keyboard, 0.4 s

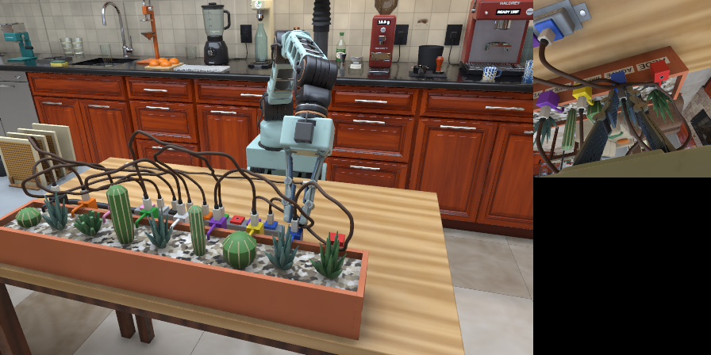R 50 376 649, -17 82 -54, 95 0 -30, 17. Base. Camera 508, -1 42 91, 100 2 0

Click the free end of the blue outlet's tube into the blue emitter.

> x17
